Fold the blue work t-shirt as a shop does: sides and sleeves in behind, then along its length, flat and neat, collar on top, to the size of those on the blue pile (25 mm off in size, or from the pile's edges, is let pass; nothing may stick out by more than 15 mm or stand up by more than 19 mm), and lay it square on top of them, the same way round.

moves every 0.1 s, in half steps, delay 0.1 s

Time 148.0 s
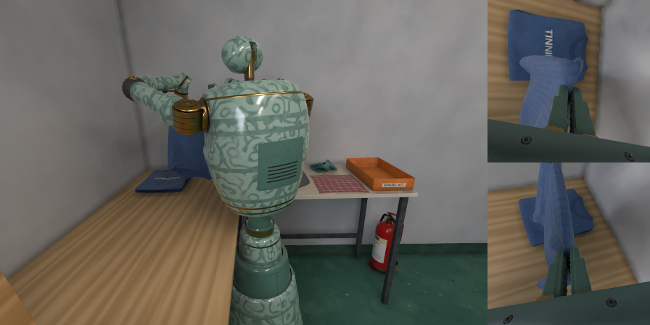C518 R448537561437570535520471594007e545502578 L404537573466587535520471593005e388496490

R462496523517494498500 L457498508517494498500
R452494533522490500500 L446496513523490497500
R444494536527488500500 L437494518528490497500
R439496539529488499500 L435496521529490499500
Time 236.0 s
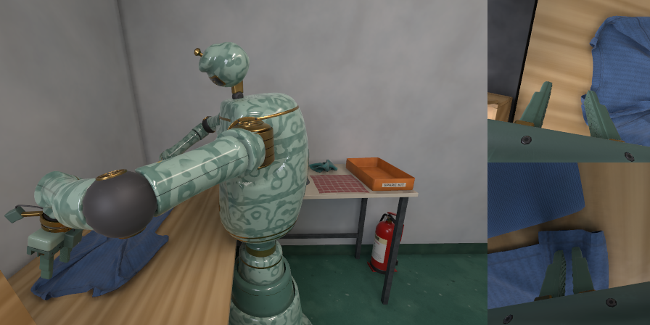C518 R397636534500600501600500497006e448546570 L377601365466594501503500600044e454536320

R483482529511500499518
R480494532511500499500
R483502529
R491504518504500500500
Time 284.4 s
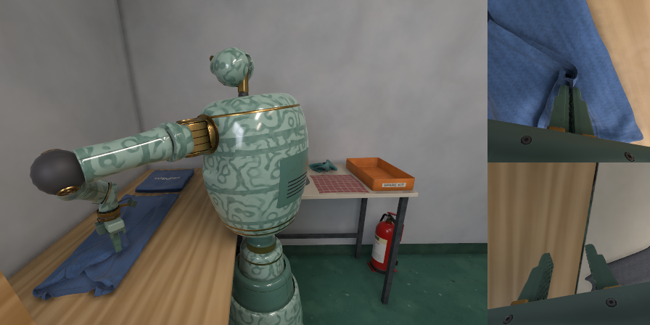C518 R484601599489598514595506532043e561539579 L382630418500600500572500431003e402537358

L462458508500490500500
L455456509500488500500
L450456511500488500500
L448460512500486500500
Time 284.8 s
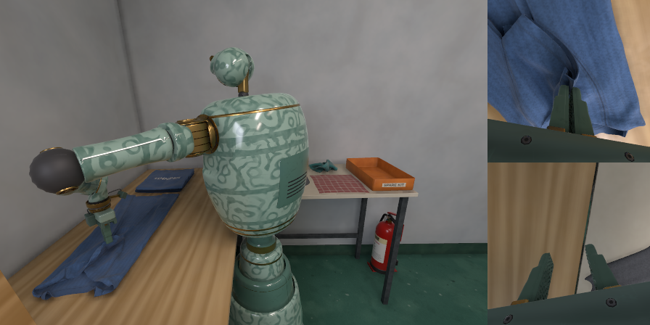C518 R484601599489598514595506532043e561539579 L374622419500600500577500436003e402536358

L439462512500486500500
L433466513500488500500
L443474510500490500500
L463486507500492500500
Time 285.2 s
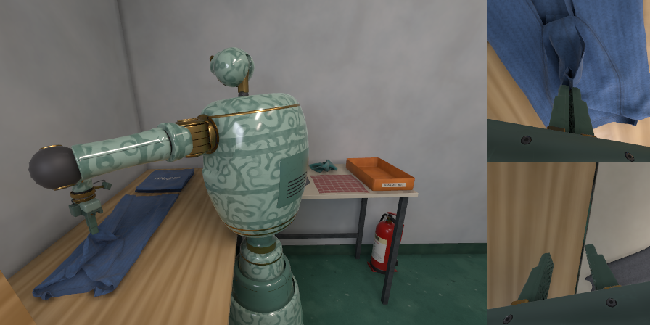C518 R484601599489598514595506532043e561539579 L361614422500600500583500444003e399535362

L497508499500500500500
L528530493500510500500
L549546487501516502500
L557554485501516502500
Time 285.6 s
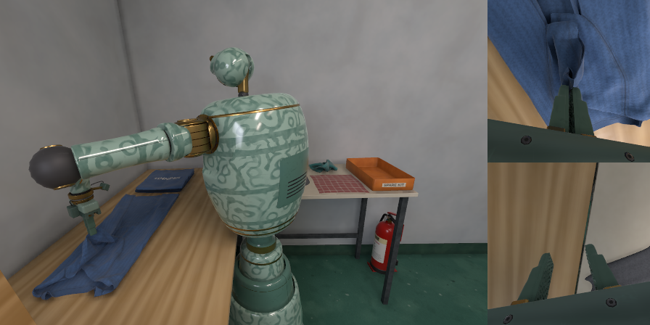C518 R484601599489598514595506532043e561539579 L362617422501600500581500442003e397536364

L556554486500514500500
L549548487500514500500
L541540489500514500500
L532534489500510500500
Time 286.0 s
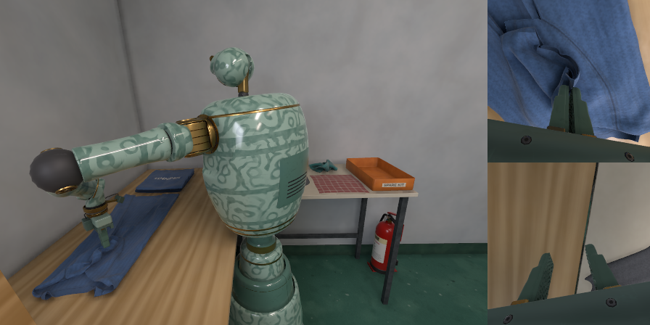C518 R484601599489598513595506532043e561539579 L373628419500600500575500433003e400537361

L522526491500508500500
L515516495
L510508497500502500500
hold
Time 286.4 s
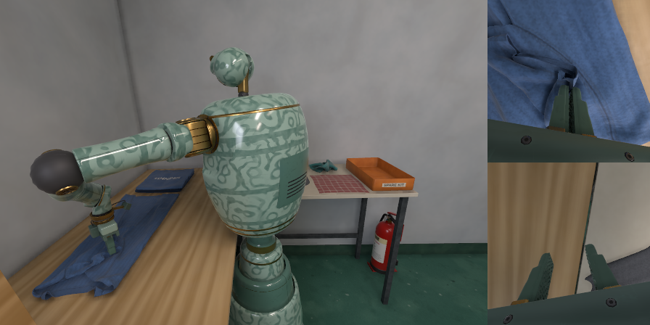C518 R484601599489598514595506532043e561539579 L377633418500600500571500430003e400537361

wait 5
L497498499
hold
hold
L502500499
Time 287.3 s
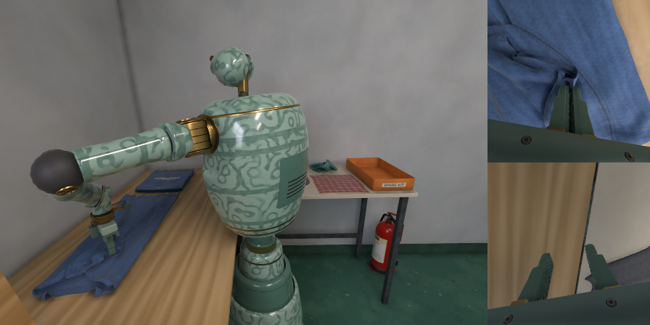C518 R484601599489598514595506532043e561539579 L377633418500600500571500430003e400537361

hold
L498494501
L492484502500498500500
L481470503500494500500
L472458503500492500500
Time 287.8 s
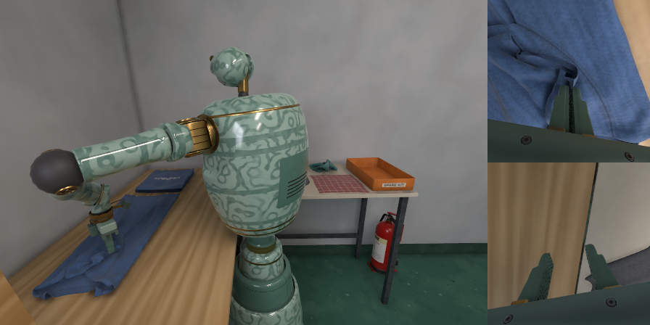C518 R484601599489598514595506532043e561539579 L376631418500600500572500431003e400537360

L462446503500490500500
L451438504500488500500
L444434503499486498500
L441434502499486498500
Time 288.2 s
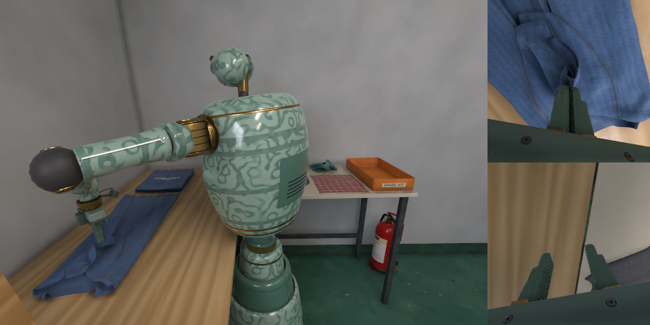C518 R484601599489598514595506532043e561539579 L367620419500600500577500436003e401536360

L441432502500486500500
L438430501500486500500
L434432501500488500500
L431440501500488500500
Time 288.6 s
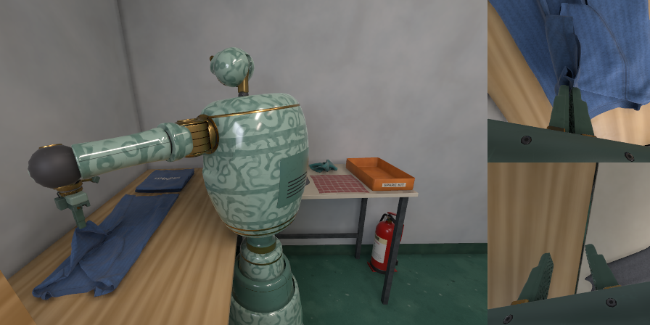C518 R484601599489598514595506532043e561539579 L354605419501600500583500445003e399535362

L427458501500488500500
L424478500498488501500
L426492499498490501500
L433500500499492503500
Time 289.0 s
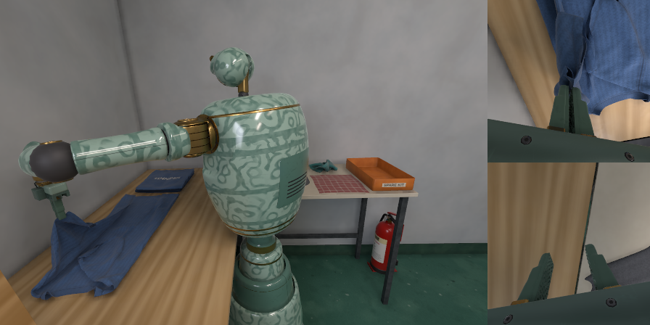C518 R484601599489598514595506532043e561539579 L338598420501600500588499452003e393534369

L448504499e479496535
L465504497499498503500
L485504496
L507508496500502500500
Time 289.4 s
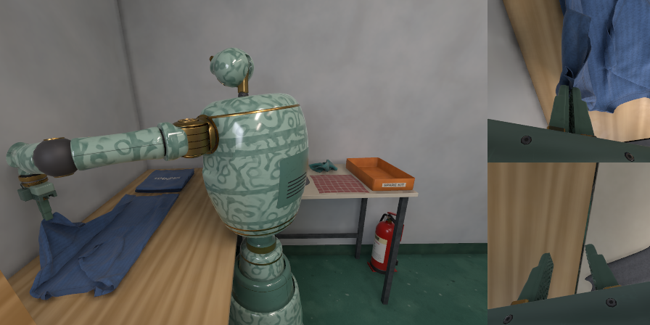C518 R484601599489598514595506532043e561539579 L328598420500600500589500454003e388534377

L530514497500504500500
L546518498500508500500
L557526498501510502500
L568536498500512500500
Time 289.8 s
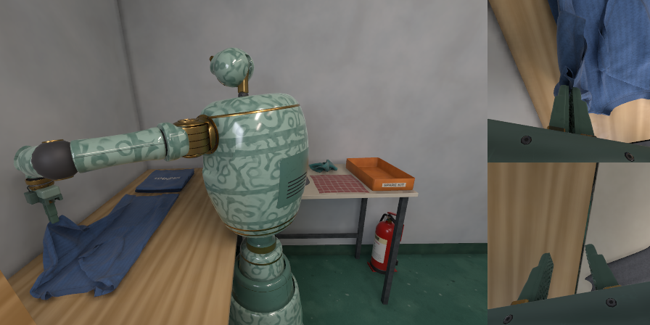C518 R484601599489598514595506532043e561539579 L335601419500600500587500451003e390534374

L570544497500512500500
L570548497500512500500
L568550498500512500500
L565552497499514498500
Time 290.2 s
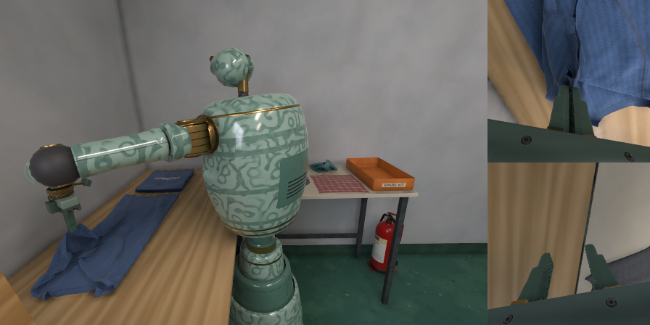C518 R484601599489598513595506532043e561539579 L349611418499600500582500443003e396535366

L565554497499514498500
L566554499502512499500
L568550498502510499500
L568548498500512500500
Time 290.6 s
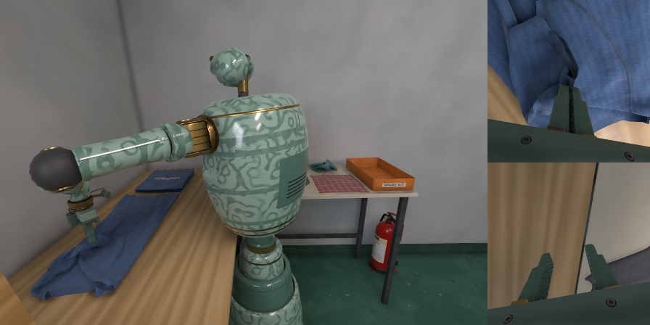C518 R484601599489598513595506532043e561539579 L363622418500600500577500436003e399536362

L562544499500512500500
L554538500500510500500
L540528500
L529520499500504500500
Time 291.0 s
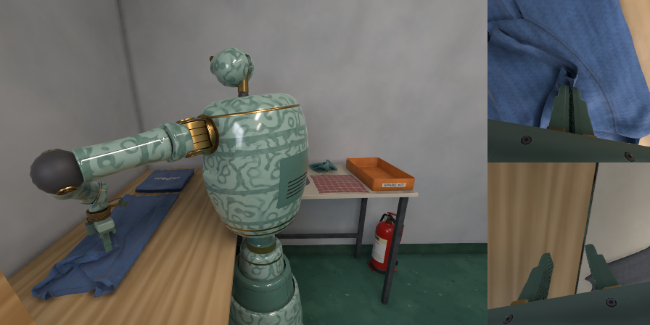C518 R484601599489598514595506532043e561539579 L376631418500600500572500431003e401537360

L515510499
hold
L502500499
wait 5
L506508495500500500509
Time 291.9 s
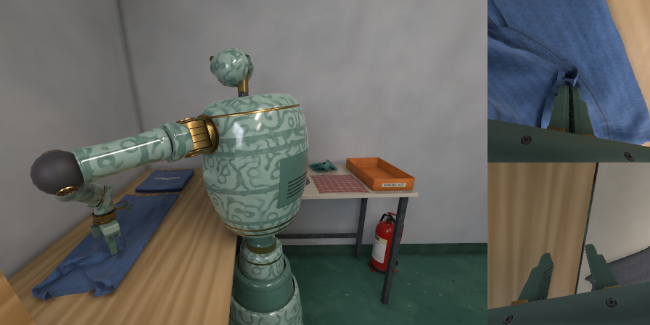C518 R484601599489598514595506532043e561539579 L378633418500600500571500430003e401537360

L512514492500500500525
L514512488
L515504486500500500504
L524500477
